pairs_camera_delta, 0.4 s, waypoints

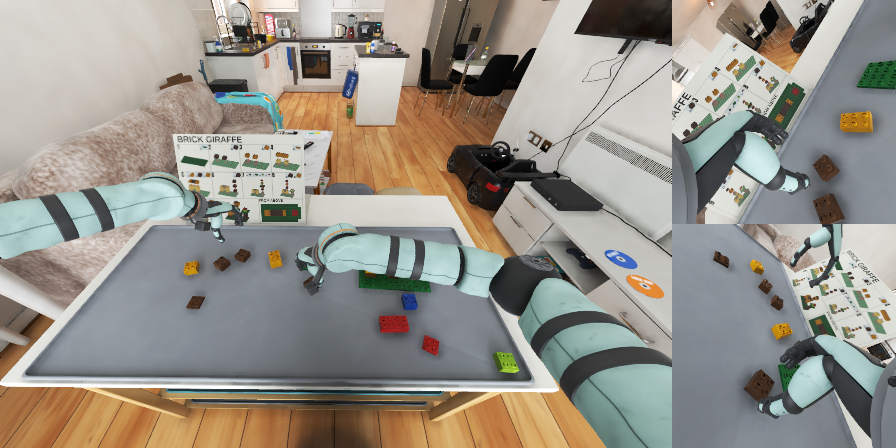R -65 129 578, 0 73 69, -69 -50 53, 55, tips 13 5 104, 17 73 105, 4 73 105. L -283 17 609, 0 73 68, -36 64 -68, 55, tips 12 -5 104, 18 -73 106, 3 -74 105. Base. Head 0 31. Camera 552, 0 -73 -68

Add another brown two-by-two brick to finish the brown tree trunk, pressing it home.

R: position x=+0 y=+17 z=+17 rotation rx=-0.1 ry=+0.4 rz=+0.3 grip=-25 thumb thumb_x=+0 thumb_y=+12 thumb_z=+0 index index_x=+0 index_y=-13 index_z=+0 middle middle_x=+0 middle_y=-13 middle_z=+0 | L: position x=+0 y=+0 z=+0 rotation rx=+0.0 ry=+0.0 rz=+0.0 thumb thumb_x=+0 thumb_y=+0 thumb_z=+0 index index_x=-1 index_y=+0 index_z=+0 middle middle_x=+0 middle_y=+0 middle_z=+0 | base forward=+0 left=+0 turn_left=+0.0
